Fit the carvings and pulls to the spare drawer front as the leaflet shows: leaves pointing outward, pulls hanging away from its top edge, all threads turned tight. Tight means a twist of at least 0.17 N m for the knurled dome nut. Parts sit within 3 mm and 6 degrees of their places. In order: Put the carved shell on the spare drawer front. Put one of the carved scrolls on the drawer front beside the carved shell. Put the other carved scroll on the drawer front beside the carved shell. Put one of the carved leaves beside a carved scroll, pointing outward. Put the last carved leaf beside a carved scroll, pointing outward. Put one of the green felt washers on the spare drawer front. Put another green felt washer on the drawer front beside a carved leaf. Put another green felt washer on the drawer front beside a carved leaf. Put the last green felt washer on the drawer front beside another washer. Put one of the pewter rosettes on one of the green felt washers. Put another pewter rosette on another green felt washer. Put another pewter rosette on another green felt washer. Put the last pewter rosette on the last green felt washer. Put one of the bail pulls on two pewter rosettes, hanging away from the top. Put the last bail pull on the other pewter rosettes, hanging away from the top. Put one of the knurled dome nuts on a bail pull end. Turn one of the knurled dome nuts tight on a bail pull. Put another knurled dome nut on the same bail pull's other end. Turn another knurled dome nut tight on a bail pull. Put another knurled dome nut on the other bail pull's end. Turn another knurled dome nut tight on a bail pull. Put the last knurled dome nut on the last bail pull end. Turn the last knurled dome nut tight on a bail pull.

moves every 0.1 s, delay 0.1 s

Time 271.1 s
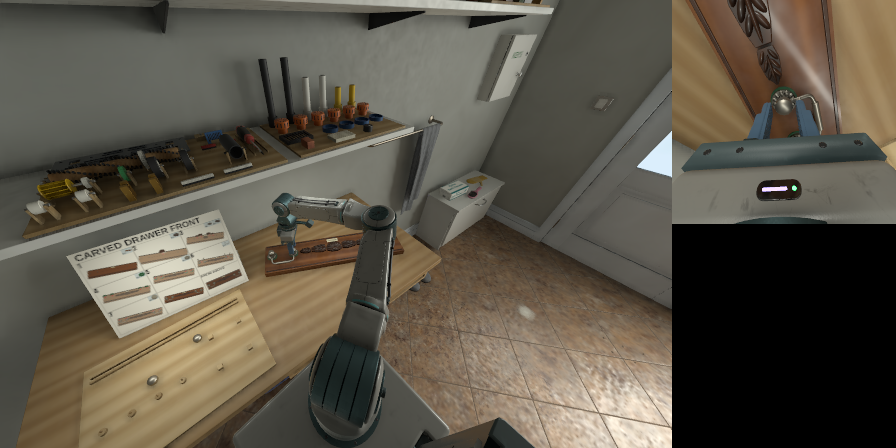C542 R454678411500600500498500400033e531607371

R492480488500496500500
R485481479500491500500e495489500
R480487474500481500500e491496502
R479495472500471500500e489500503
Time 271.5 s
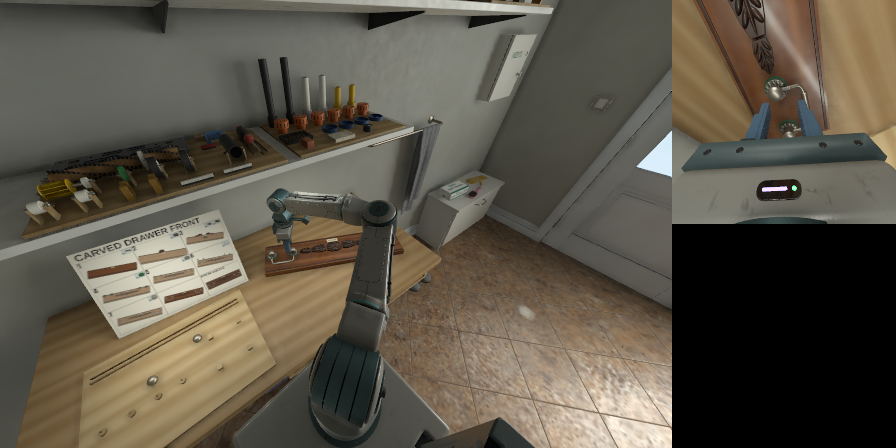C542 R451671406499600500505500400038e530603370

R480499473500466500500e489501503
R481500475500465500500e489502503
R482500476500465500500e489503503
R482500476500465500500e488503503
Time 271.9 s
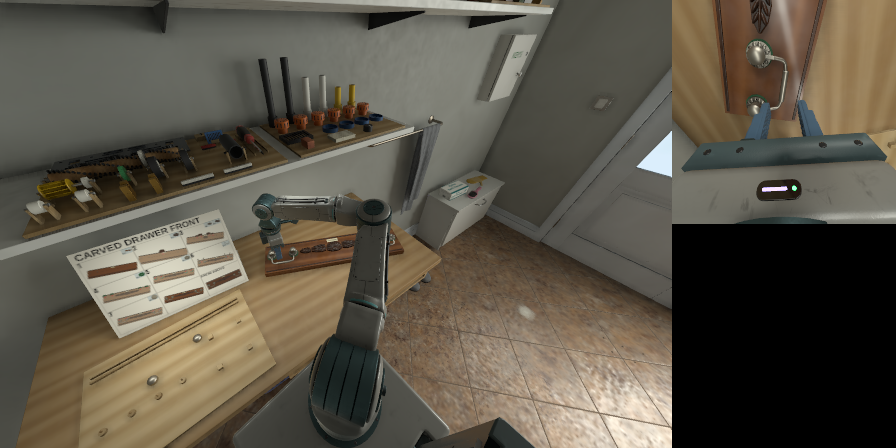C542 R441670394500600500555500416038e525604372

R482500475500466500500e486503503
R482500475500466500500e485503503
R482500476500465500500e485503503
R482500476499465500500e486501502
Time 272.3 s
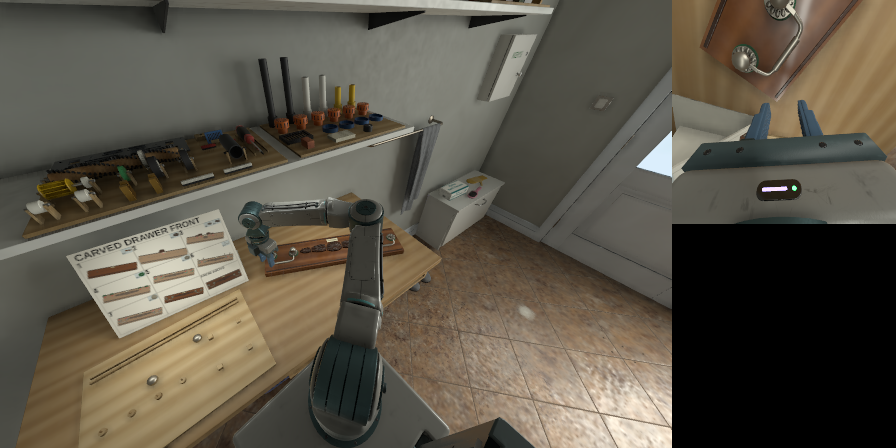C542 R433670383500600501589500454038e519605373

R482500476499466500500e485501502
R482500475500466500500e483502502
R481499475500465500500e482502502
R482500476500465500500e482505502
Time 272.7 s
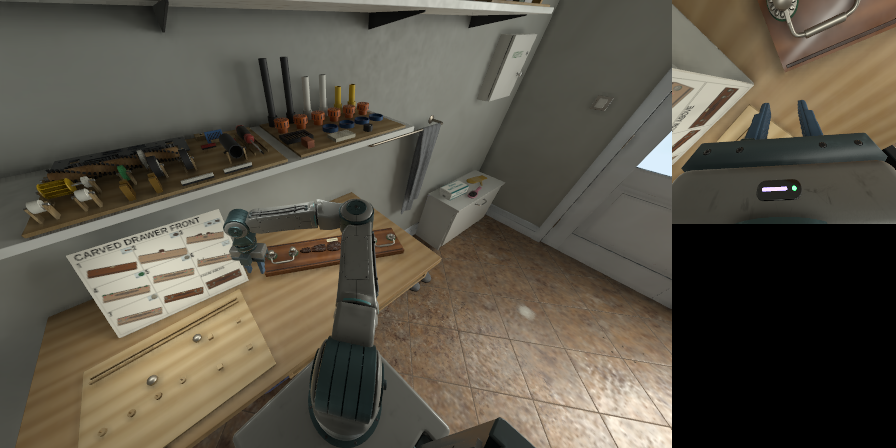C542 R426669374500600500600500498038e514605374

R482500476500465500500
R482500476500466500500
R482500476499466500500e478502500
R482500475499465500500e479506500
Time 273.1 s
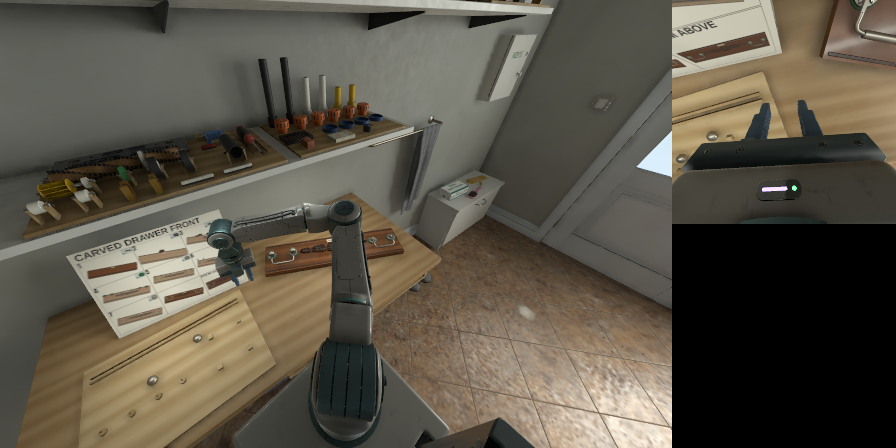C542 R418669362500600501585500553038e503606374

R482500475500465501500e477505499
R482500475500466501500e476502498
R482500476500466500500e477503498
R482500476500465500500e475504497
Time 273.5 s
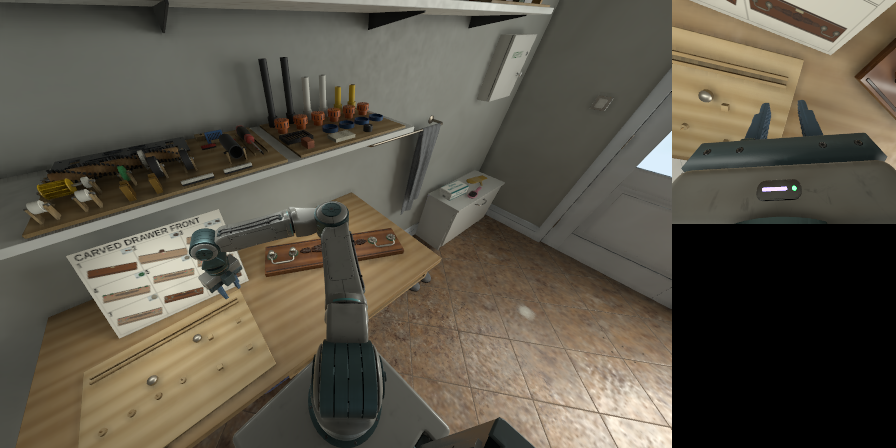C542 R410669352500600500547500588038e493607374

R482500476500465500500e474503496
R482500476500465500500e474501495
R482500476500466500500e476502495
R482500476500466500500e475503494
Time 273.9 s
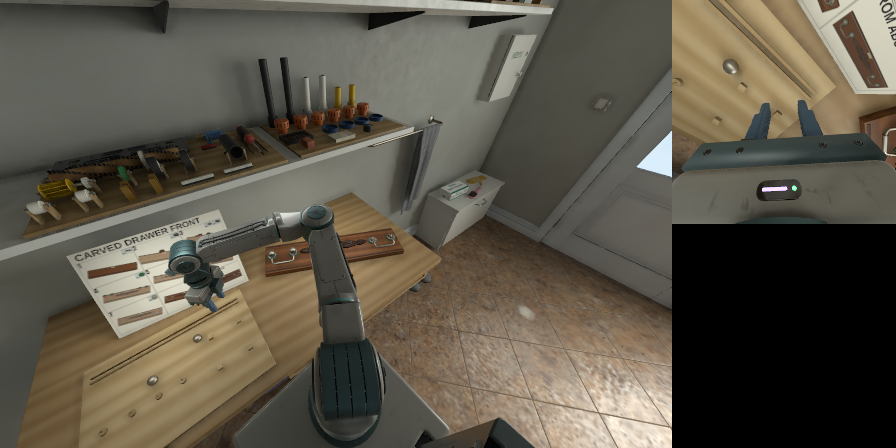C542 R402669342500600500497500600038e482608372

R482501475499465500500e475501493
R482502475499465500500e474503492
R482504476500466501500e476504492
R482508477500467501500e475508491
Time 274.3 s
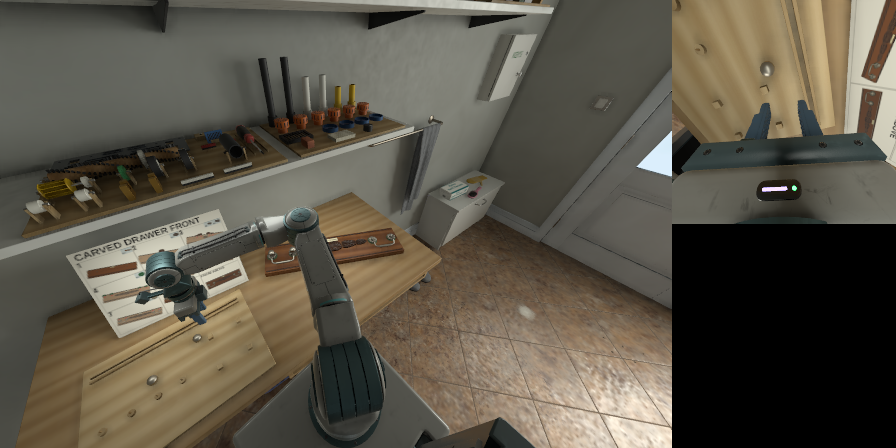C542 R394670331500600500448500585038e471610369

R486515482500474500500
R490519487500483500500
R496518493500491500500
R499513498
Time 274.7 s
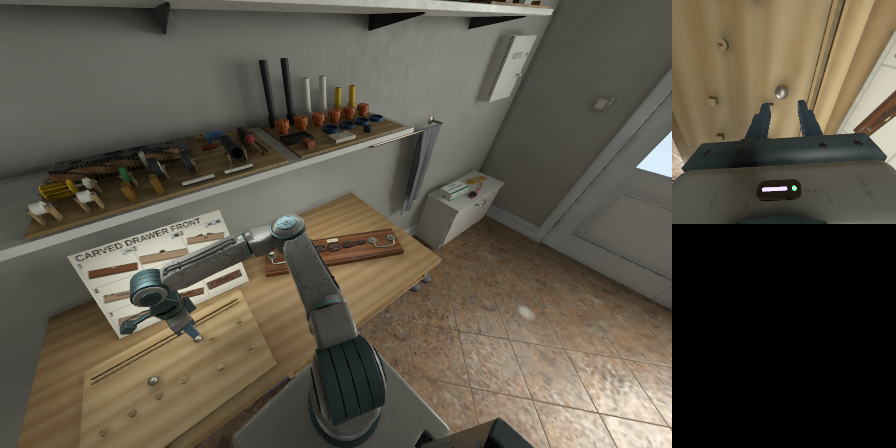C542 R389677324500600500422500563038e465614366

R500507500
hold
hold
hold
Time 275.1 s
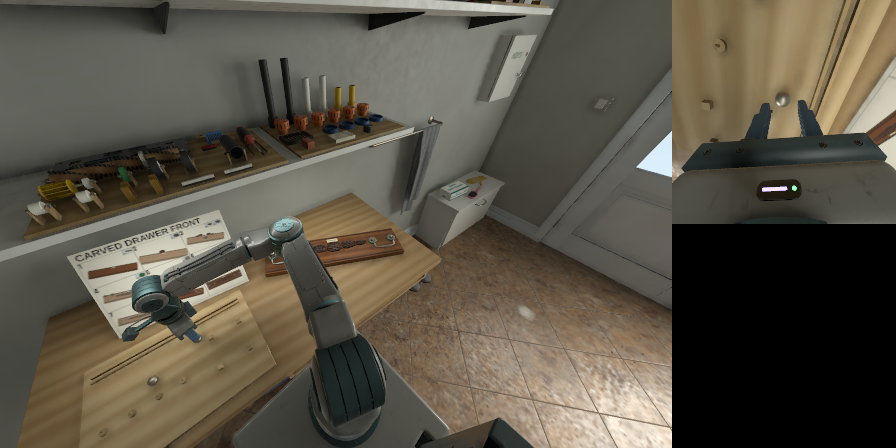C542 R388680324500600500422500562038e465615366

R501509500500505501500e501508501
R502518499500508501500
R502519499500506500500
R500513500
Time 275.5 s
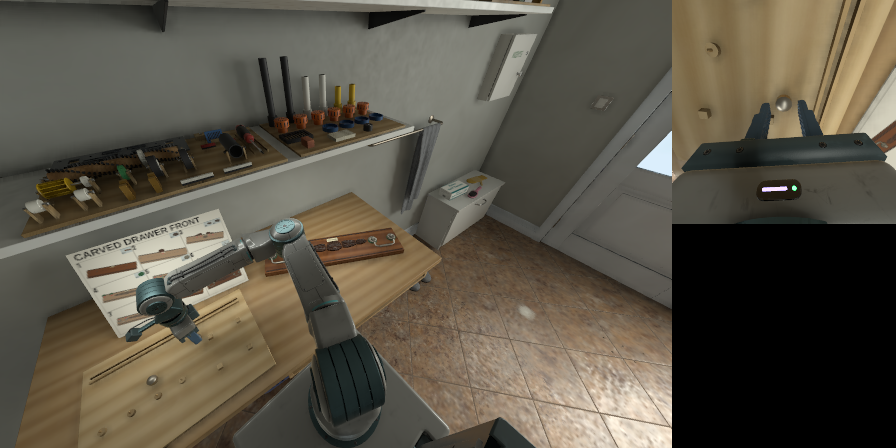C542 R389684323500600500426500568038e465617366

R500509500
R500506500
R500503500
R500501500500500500473
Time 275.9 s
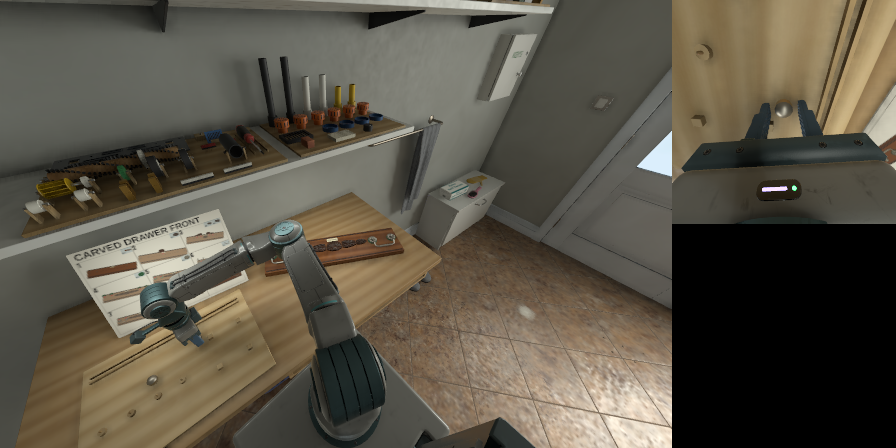C542 R389687323500600500427500568038e465618366

hold
hold
hold
R500498500
R500490500e502499501
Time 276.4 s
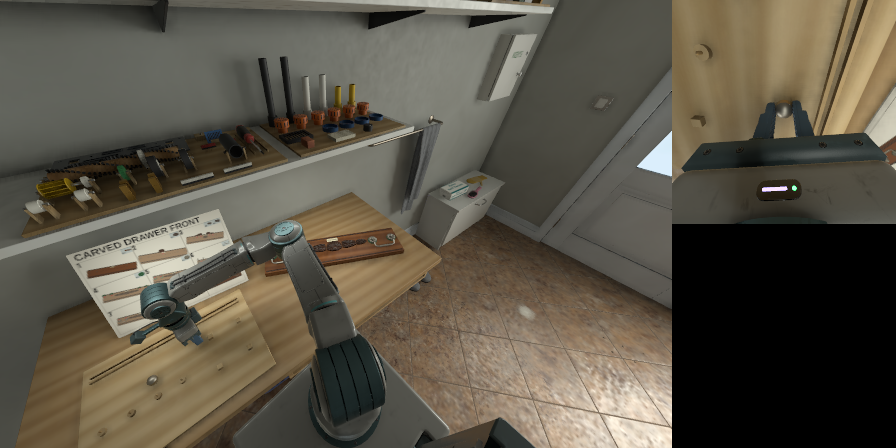C542 R389687324500600500427500568023e465618366

R501481500
R503471502
R508465505500499500500e510480504
R524471516500496500500e528486511
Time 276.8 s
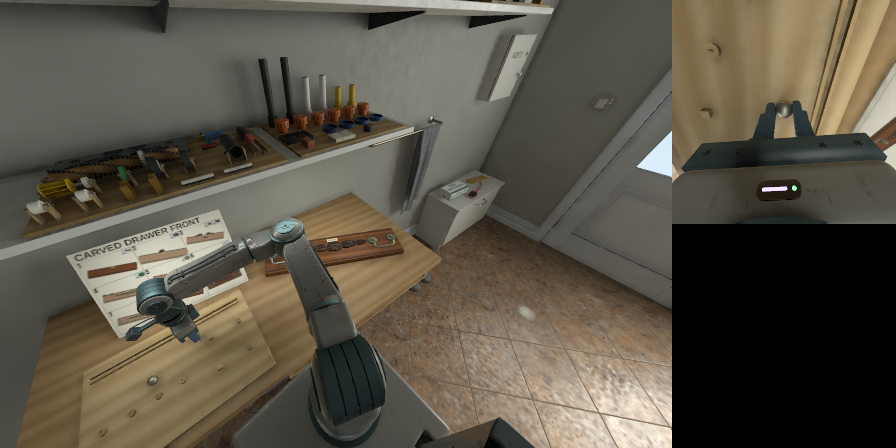C542 R390678324499600500427499568023e467613367

R540482527499493500500e546491516
R551492535499492500500e559495517
R555499537500492499500e564499514
R555500537500492499500e564502509
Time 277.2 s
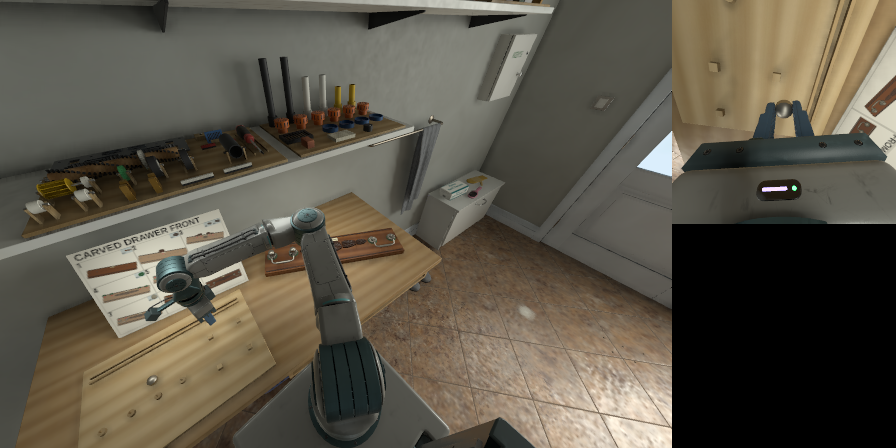C542 R407671336499600500420499560023e491610373

R555500537500491500500e566502504
R555500537500491500500e566501499
R555500537500492500500e567501494
R555500537500492499500e564499489
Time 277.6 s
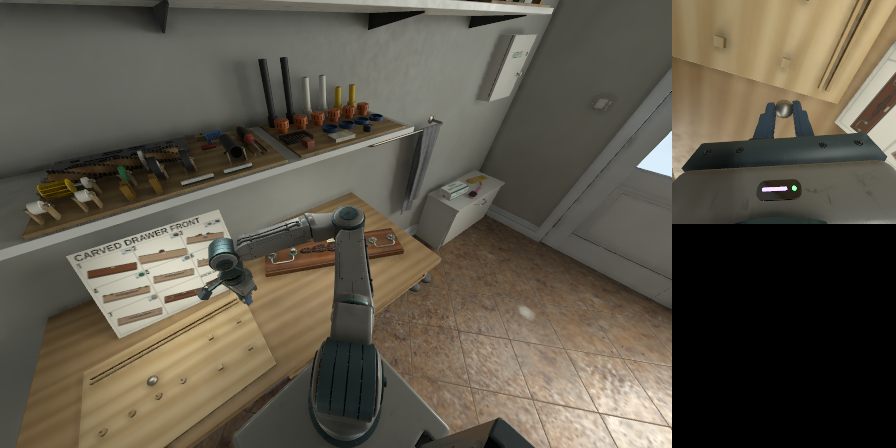C542 R431672352499600500413499550023e520612373

R555500537500492499500e563499485
R555500536500491500500e559501481
R555500537500491500500e556500478
R555501537500492500500e550503476
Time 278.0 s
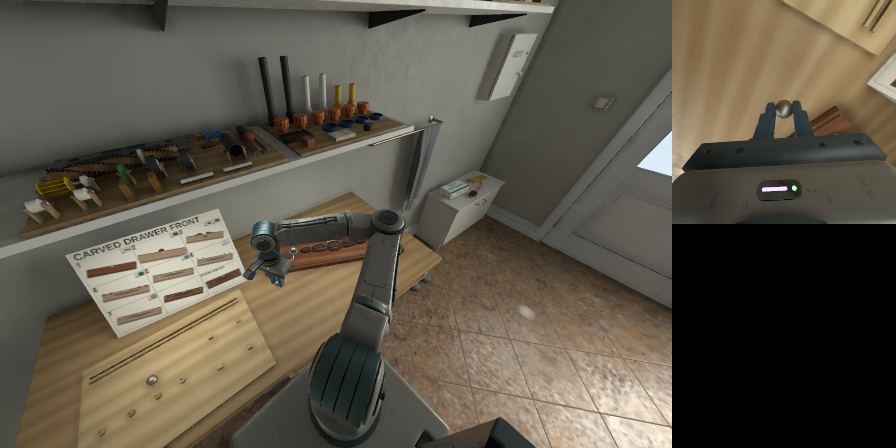C542 R455672367499600499408500538023e546612365

R555500537501492500500e546502474
R555500537501491500500e540499474
R555500537500491499500e537499474
R555499537500492500500e530500476
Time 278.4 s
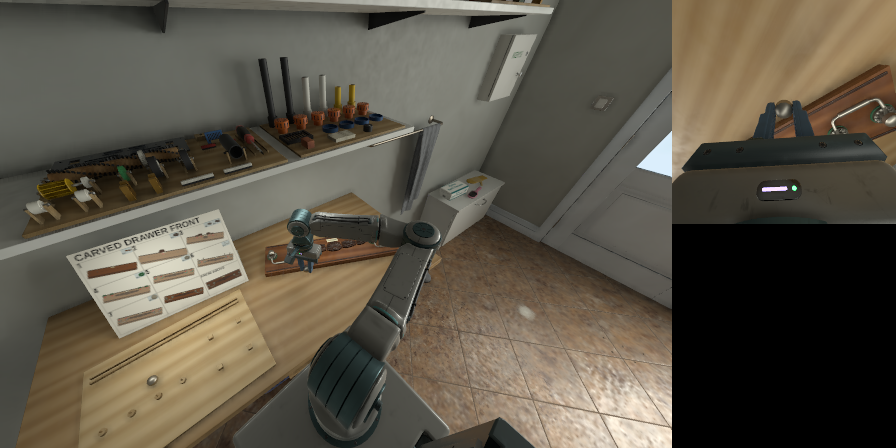C542 R479672383499600500404499526023e564612354

R555500537501492500500e527502477
R555500537501491500500e522503480
R555500537500491499500e516501484
R555500537500491499500e513500487
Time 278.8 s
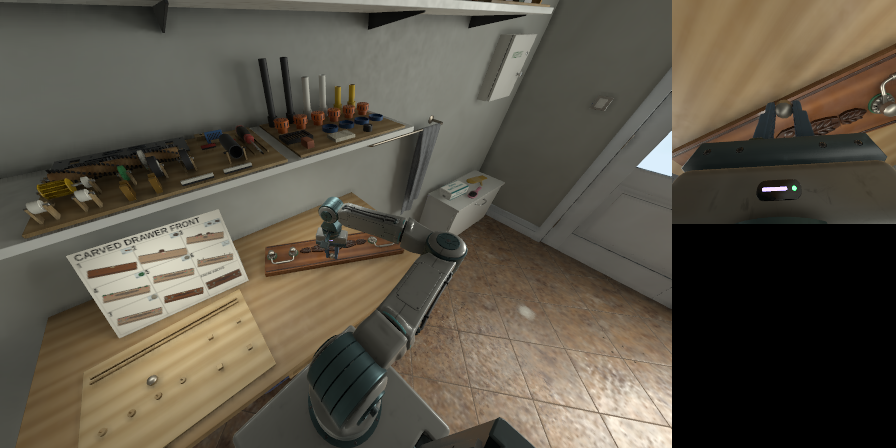C542 R502672399499600500401499514023e573613346

R554500536501492500500e510500489
R551500535501492500500e506500494
R547501532501492500500e502501498
R541499529501494500500e500498500
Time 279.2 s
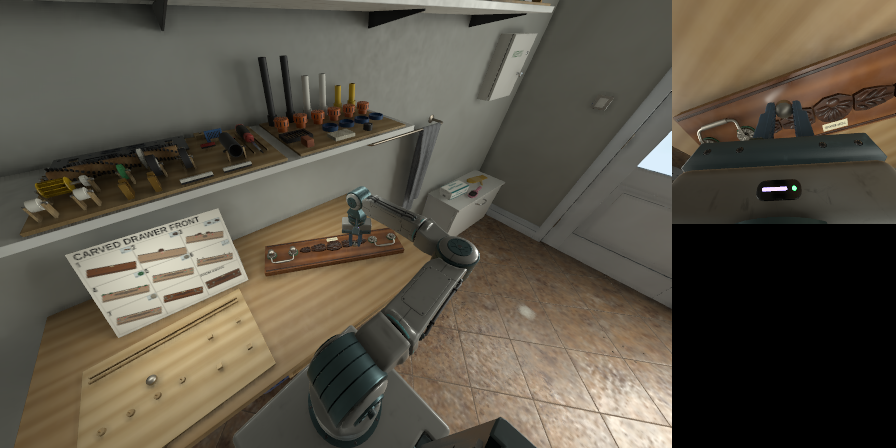C542 R523672412499600499400499503023e576614343

R535501523501495500500e498501503
R528500520501496499500e498501502
R522502516e496503505
R515503511
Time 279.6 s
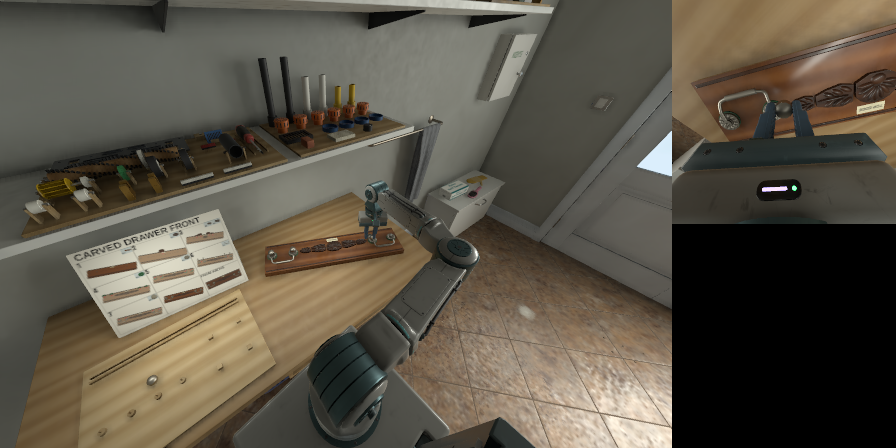C542 R539673422499600500400499495023e576614343

R509504506500500500500
R504501503
R501501501
hold
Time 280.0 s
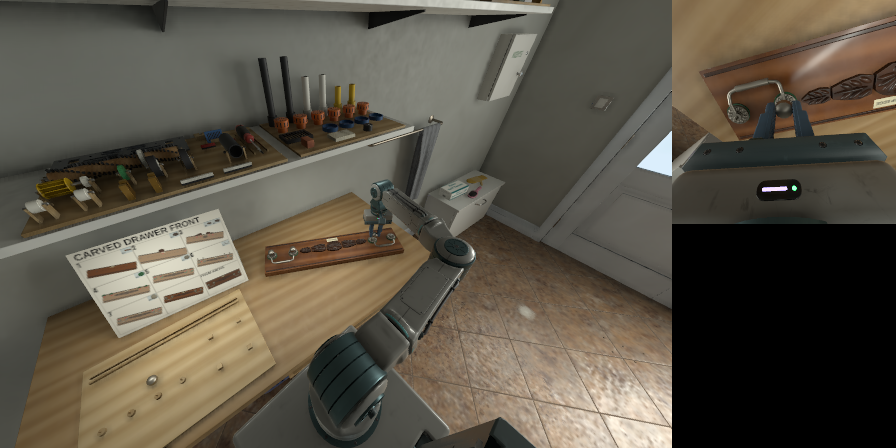C542 R543673426500600500400500495023e575614344

hold
R499501503
R497503507
R497504508
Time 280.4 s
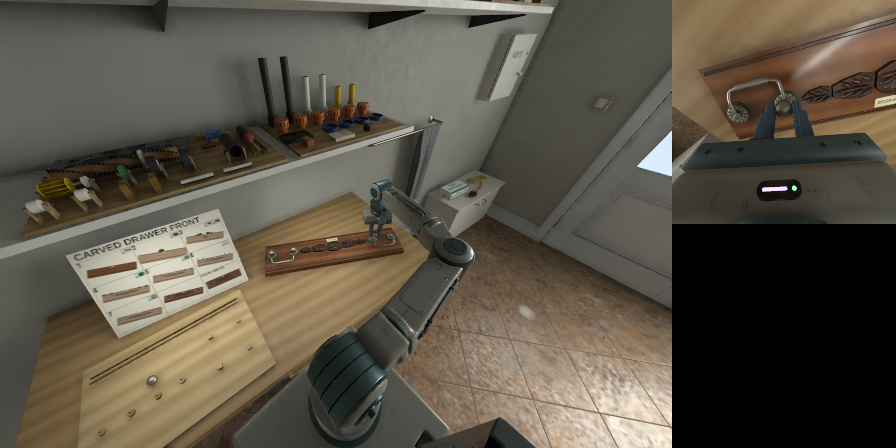C542 R543674427500600500400500495023e574614345

R498505506
R499505503
R500506501
R500506501
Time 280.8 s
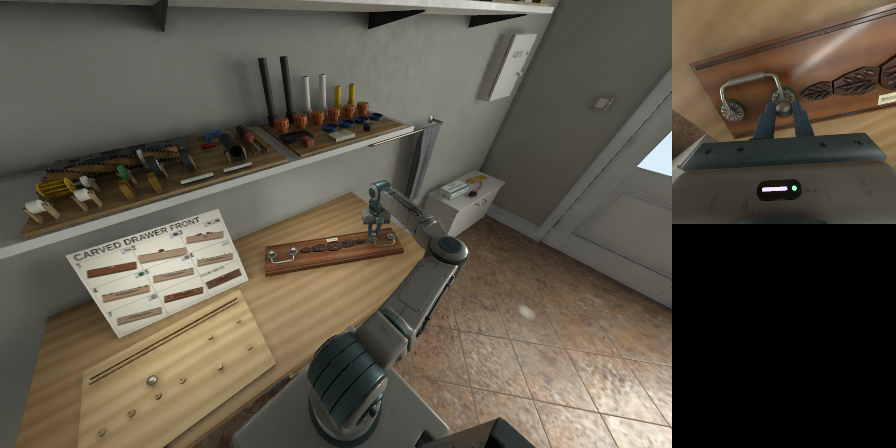C542 R543676429500600500400500495023e572615347

R500506500
R500505500
R500503500
R500501500
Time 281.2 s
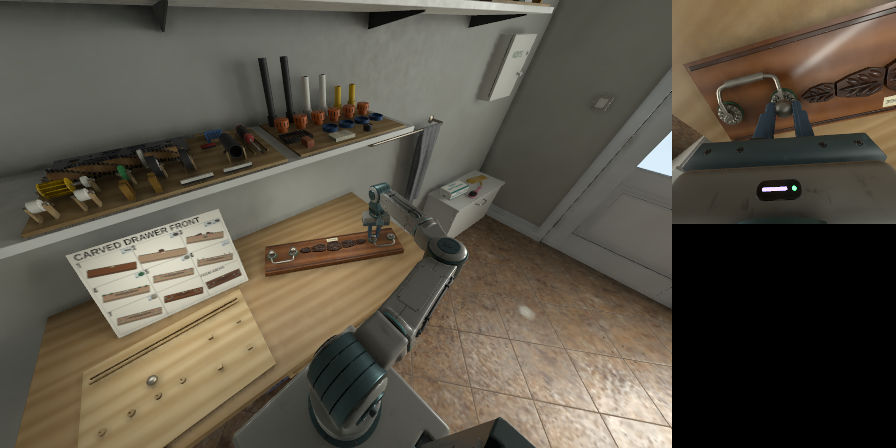C542 R543679429500600500400500495023e572616347

R500500500500503500500
R500500500500522500500
R500500500500543500500
R500500500500553500500
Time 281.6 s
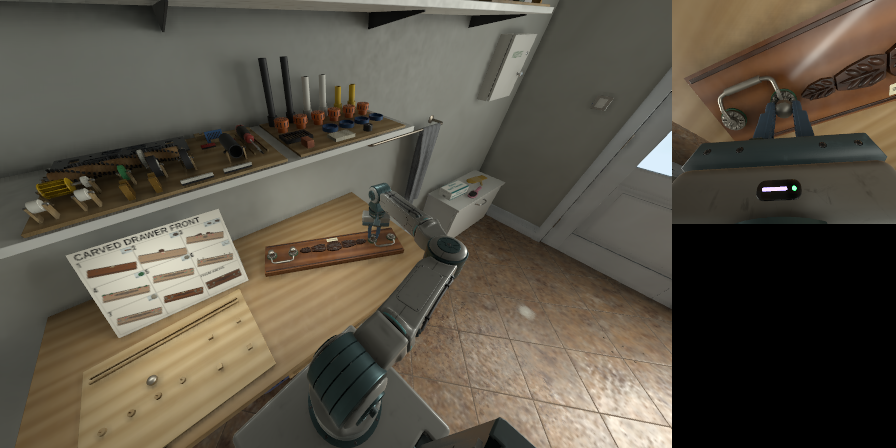C542 R543679429500600500404500527023e572615347

R500500500499554500500
R500500500499554500500
R500500500499554499500
R500500500500554499500
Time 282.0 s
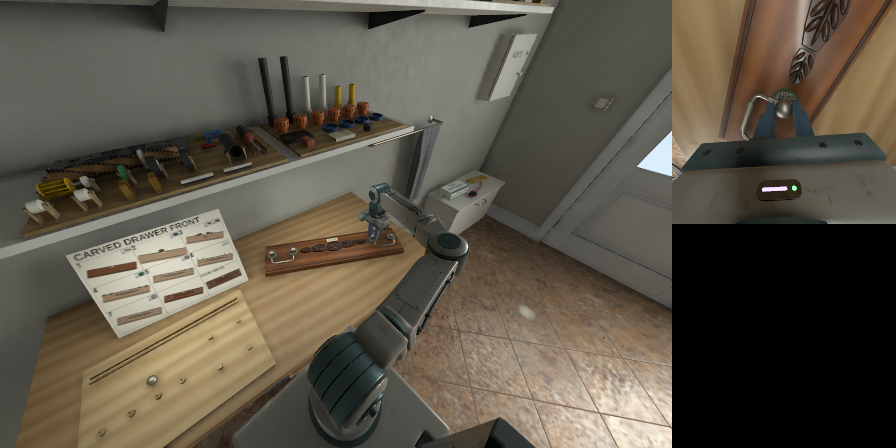C542 R543679429500600500452500588023e572611347

R500500500499554499500
R500500500499555499500
R500500500499555499500
R500500500500554500500
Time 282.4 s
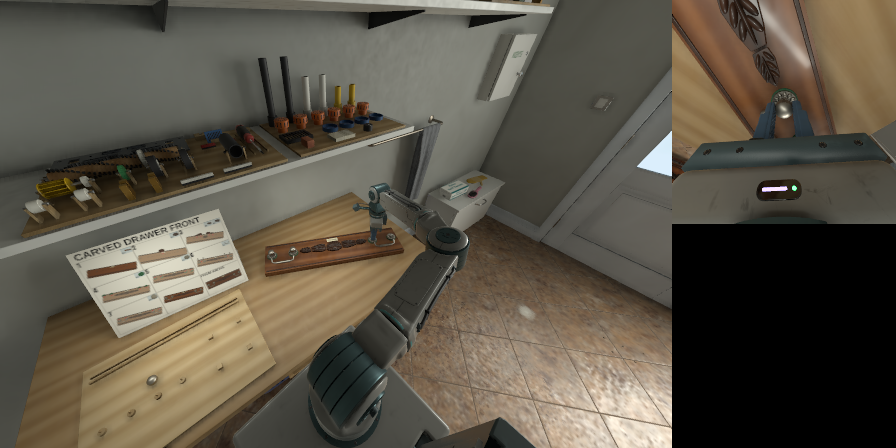C542 R543679429500600500530500595023e571607348

R500500500500554500500
R500500500499555500500e506542498
R500500500499555500500
R500500500500555501500
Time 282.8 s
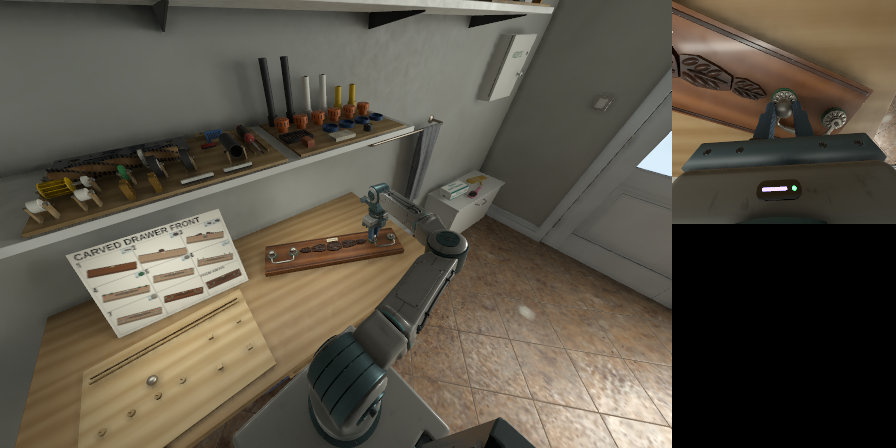C542 R542679429500600500590500544023e572615347

R500500500500554500500
R500500500500554500500
R500500500500555500500
R500500500499555499500
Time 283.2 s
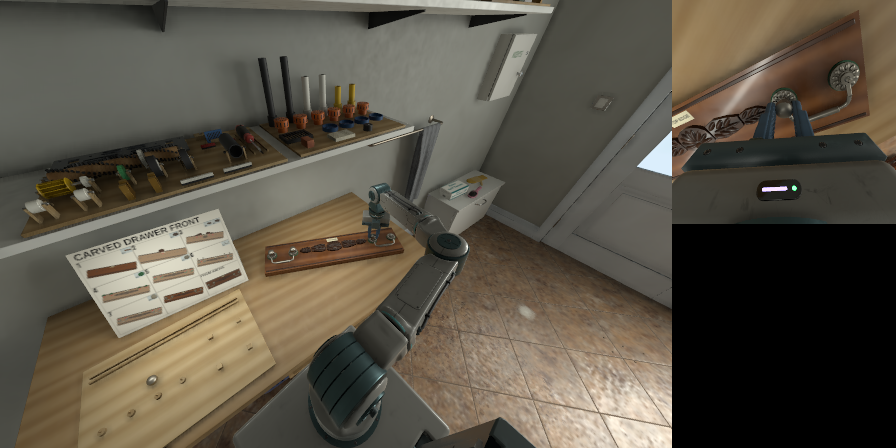C542 R543679429500600500594500466023e572611347

R500500500499554500500
R500499500500554499500
R500499500500555499500
R500499500500555500500
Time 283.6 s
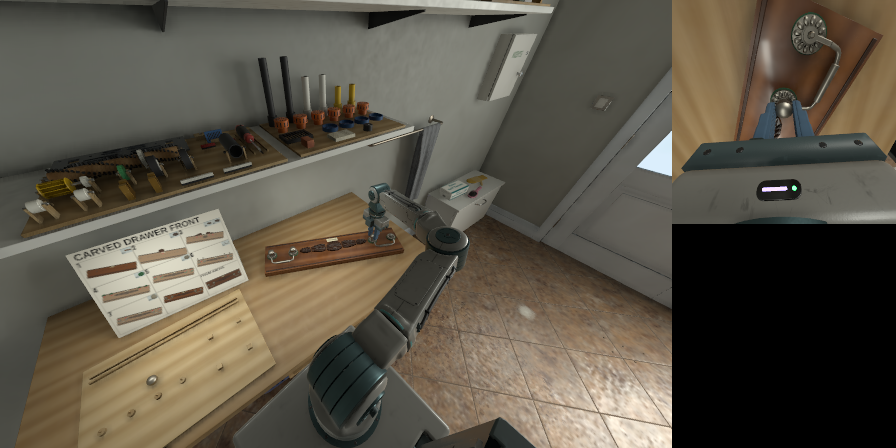C542 R543679429500600500541500409023e571607347

R500499500500554500500
R500499500499554500500e506542498
R500499500499554499500
R501499499500555500500
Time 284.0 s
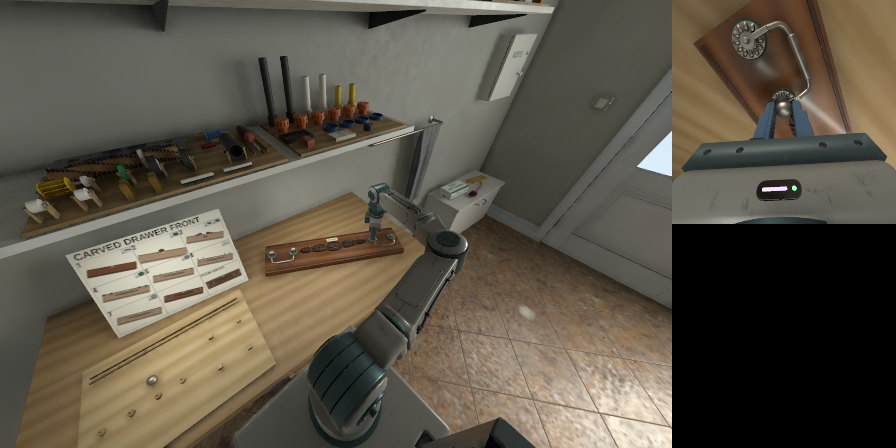C542 R542679429500600499463499407023e572615347

R500499500500551499500
R500499500500533500500
hold
hold
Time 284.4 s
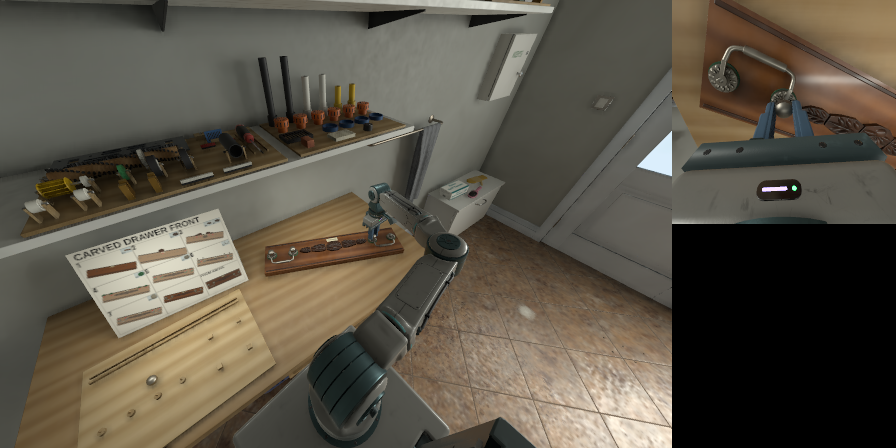C542 R542679429500600500423500436023e572613347

R500499500500500500500
Re502522498
Re502522498
Re502522498
Re502522498
Re502522498
R500500500500500500510
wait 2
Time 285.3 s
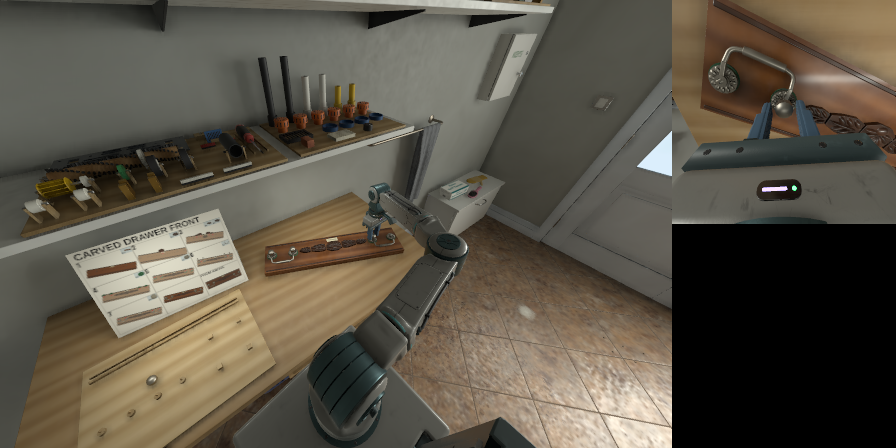C542 R543679429500600500423500436033e572613347

hold
R500500500500496500500
R500500500500477500500
R500500500501457500500e501501499
R500500499501447500500
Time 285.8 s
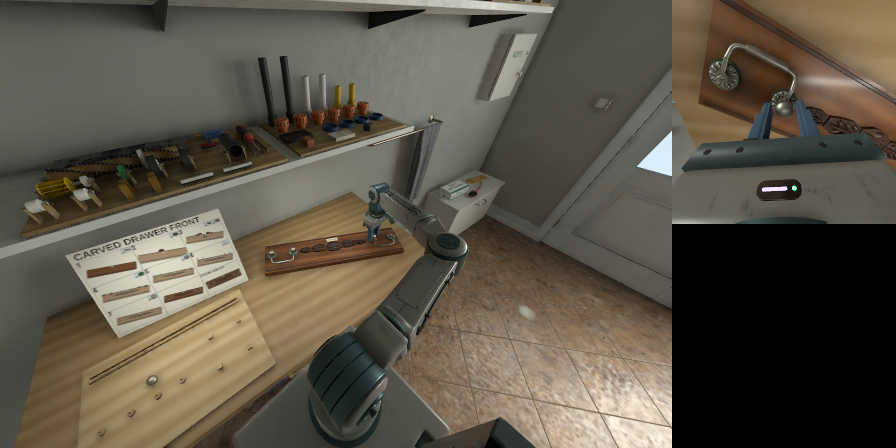C542 R543679429500600500440500420033e572613347

R500500499500445500500e501505499
R500499500500444500500
R500500500500444501500e500501500
R500499500500445500500e500503500
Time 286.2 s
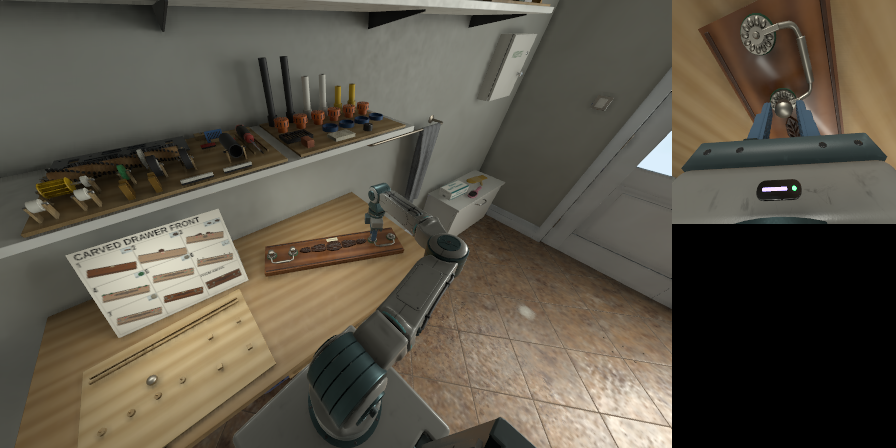C542 R543679429500600500517500401033e572614347

R500499500500445500500
R500500500500444500500e500501500
R500501499500444500500
R500500500500445500500e500503500
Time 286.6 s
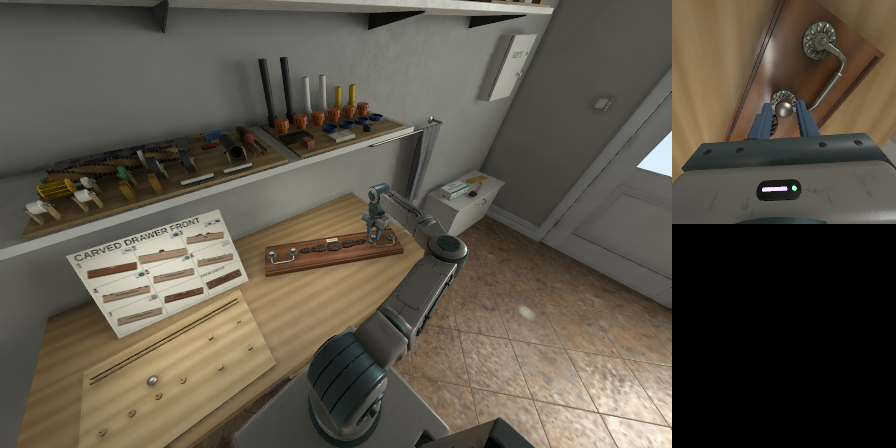C542 R543680429500600500584500445033e572615347

R500500500500445500500
R500500500500444501500e500502500
R500499500501444501500
R500500499501445500500e501503500
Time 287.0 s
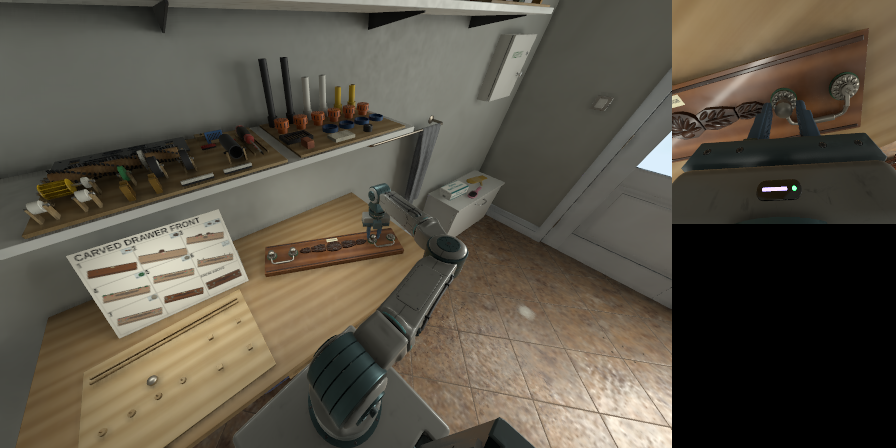C542 R543679429499600500597501524033e572615347

R500500500501445500500
R500501500500444500500e499502502
R500499500500444500500
R499500500500444500500e500501499
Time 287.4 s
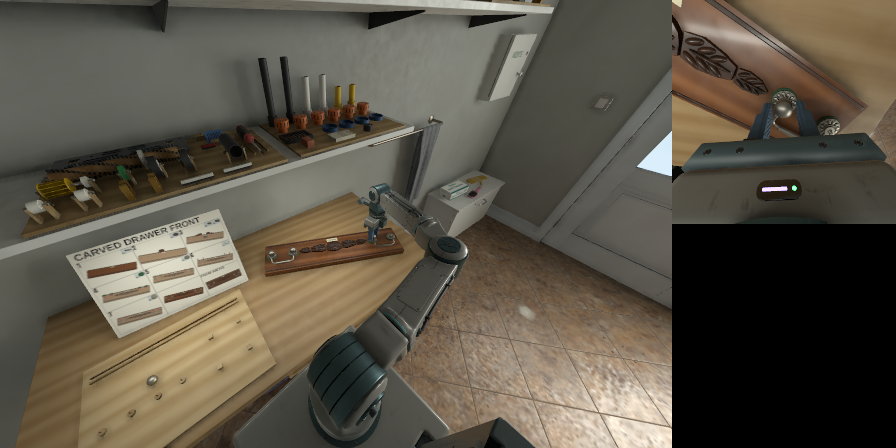C542 R543679429500600500548500588033e572615347

R500499500501445500500
R500500500501445500500e501502500
R500499500501444500500
R500501500500444500500e500502500
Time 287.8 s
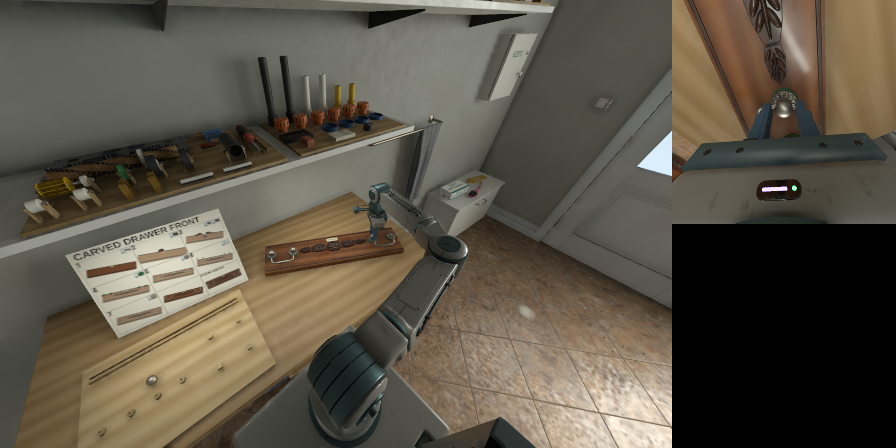C542 R543679429500600500469500595033e572615347

R500500500500445500500
R500500500500445500500e500502500
R500499500501444500500
R500500500500444501500e500501500
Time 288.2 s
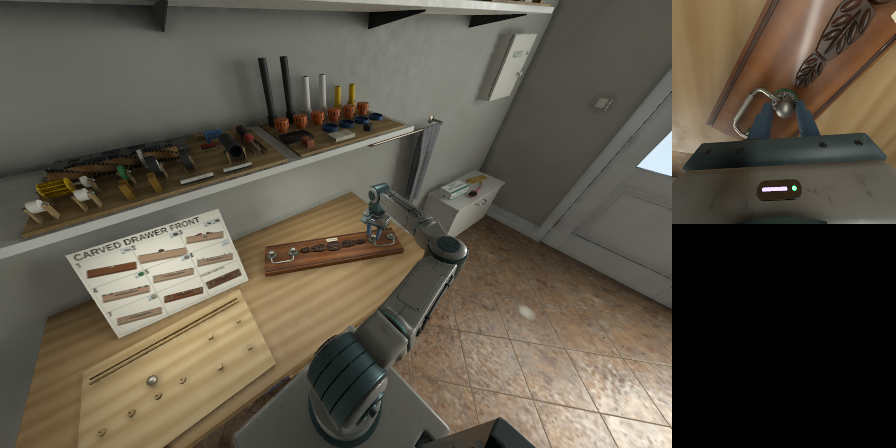C542 R543679429500600500409500542033e572615347

R500499500500448500500e500502500
R499500500500467500500
hold
hold
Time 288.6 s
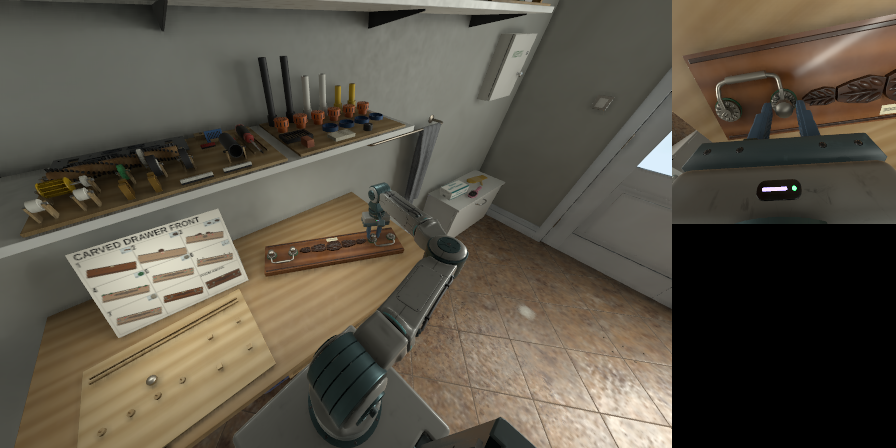C542 R543678429500600500401500484033e572616347

hold
R500500500500500500478
hold
hold
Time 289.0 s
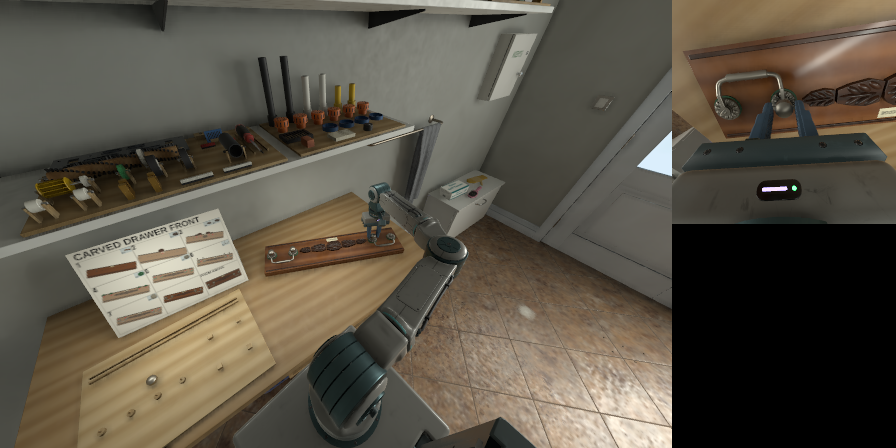C542 R543678429500600500401500483024e572616347

hold
R500500500500512500500
R500500500500534500500e501501499
R500500500500550500500
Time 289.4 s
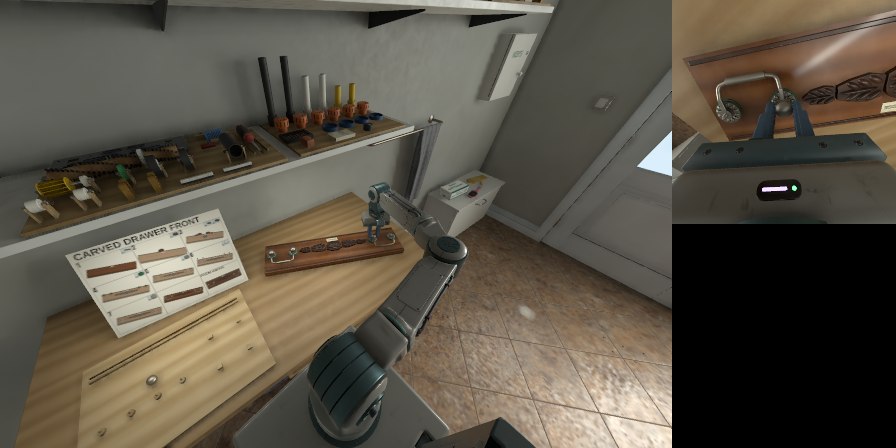C542 R543678429500600500400500505024e572616347

R500500500500555500500e501501500
R500500500500556500500
R500500500499556500500e500501500
R500500500499555500500
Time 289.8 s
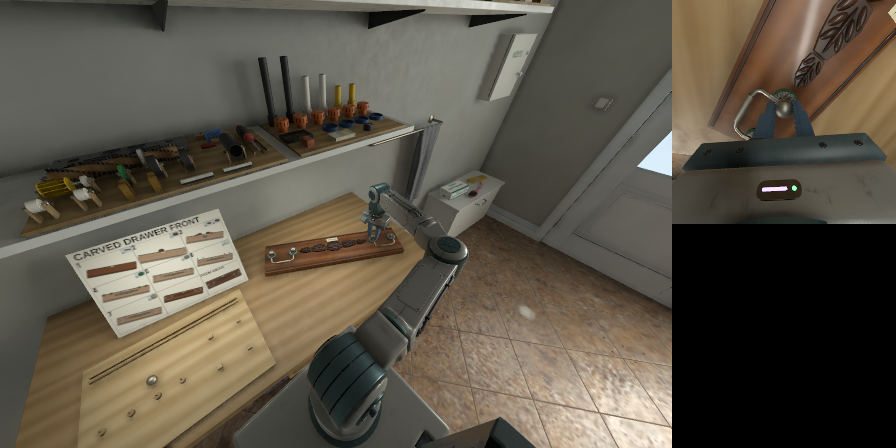C542 R543679429500600500436500577024e572616347

R500500500499555500500e500501500
R500500500499556499500
R500500500499556499500e500500499
R500500500499556499500
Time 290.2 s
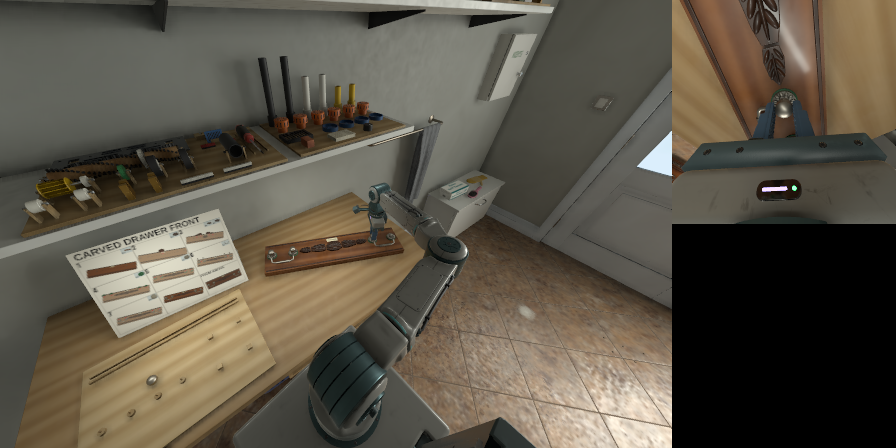C542 R542679429500600500502500600024e572615347

R500500500499556500500e500501500
R500500500499556500500
R500500500499555500500e500499499
R500500500499555500500e500500499
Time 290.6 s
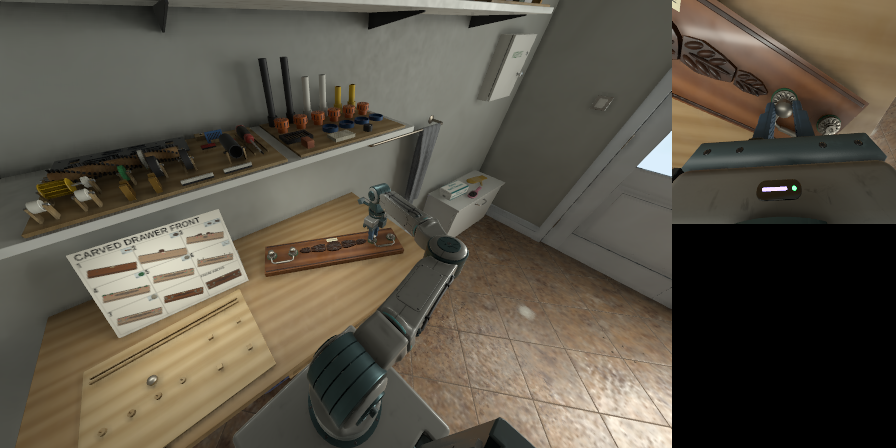C542 R543679429500600500581500559024e572615347

R500500500499556500500
R500500500499556500500
R500500500500556500500e501502499
R500500500500556500500
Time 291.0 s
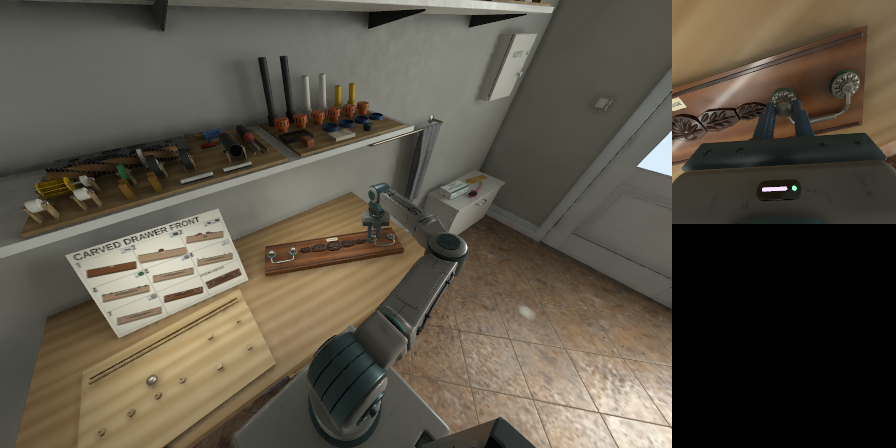C542 R543679429500600500598500480024e572614347

R500500500500555500500e500503501
R500500500500555500500
R500499500499556500500e500500499
R500499500499556500500
